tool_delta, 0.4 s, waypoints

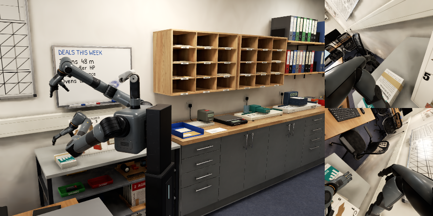R -714 223 1742, 1 86 52, -89 24 -38, 70, tips 17 -13 122, 29 104 124, 6 44 75, -13 40 66. L -698 595 1770, -2 99 13, 97 -1 24, 96, tips 17 36 107, 32 -128 108, 6 -130 108, -20 -129 105. Base. Camera 1614, 0 19 98, 100 0 0

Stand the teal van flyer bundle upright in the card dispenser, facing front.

R501500499500500500499t500500500i500502500m500500500r500499500 L455495526500499472500t500492507i499507505m500507506r501509508 B501500501
